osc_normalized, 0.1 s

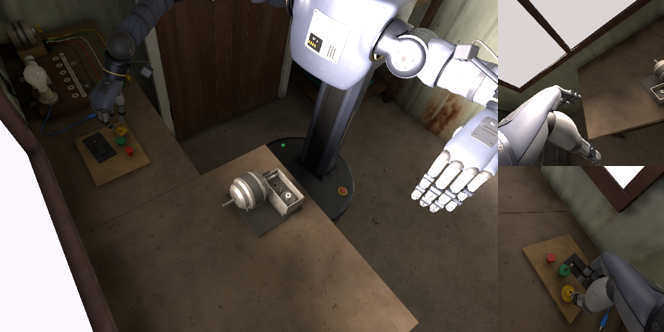R 662 -310 888, 0 0 -100, 97 24 0, 10, tips 15 29 124, 15 65 125, 6 44 74, -10 40 66, -21 39 59. L 415 448 1171, 0 0 -100, -100 0 0, 96, tips 15 12 123, 21 -106 124, 4 -106 125, -13 -107 122, -28 -104 102. Base. Camera 904 433 1652, -44 -38 -81, -71 71 5

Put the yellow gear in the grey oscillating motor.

[-0.011, -0.008, -0.025, 0.000, 0.000, 0.000, 0.79, 0.000, 0.000, 0.000, 0.000, 0.000, 0.000, 0.000, 0.000, 0.000, 0.000, 0.000, 0.000, 0.000, 0.000, 0.000, 0.000, 0.000, 0.000, 0.000, 0.000, 0.000, -1.00, 0.000, 0.000, 0.000, 0.000, 0.000, 0.000, 0.000, 0.000, 0.000, 0.000, 0.000, 0.000, 0.000, 0.000, 0.000, 0.000, 0.000, 0.000]
